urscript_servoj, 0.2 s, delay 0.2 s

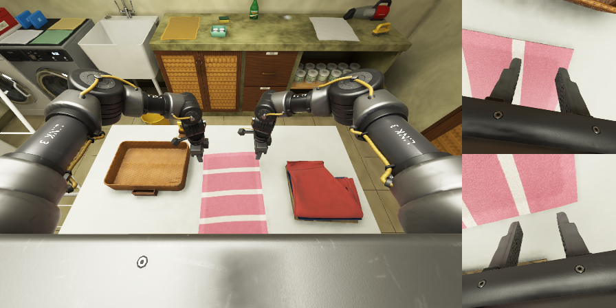R joints 81 9 -120 73 -58 0 -114, 552 -126 112, 0 0 -100, 100 0 0, 45. L joints 82 12 -120 78 -58 -2 68, 538 140 112, 0 1 -100, 100 0 0, 45. Torso joints 909. Base. Head 0 58. Camera 122 0 790, 53 0 -85, 0 -100 0
servoj([1.4193, 0.1583, -2.0861, 1.2785, -1.0130, -0.0021, -1.9839]) # right
rq_move(150) # right
servoj([1.4247, 0.2052, -2.0884, 1.3619, -1.0148, -0.0390, 1.1894]) # left
rq_move(151) # left
set_torso([0.909])
set_base([0.000, 0.000, 0.0000])
set_head([-0.0008, 1.0122])

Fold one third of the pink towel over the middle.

servoj([1.4244, 0.1674, -2.0815, 1.3105, -1.0169, -0.0181, -1.9669]) # right
servoj([1.4294, 0.2138, -2.0847, 1.3922, -1.0186, -0.0542, 1.2060]) # left
set_base([0.051, 0.000, 0.0006])
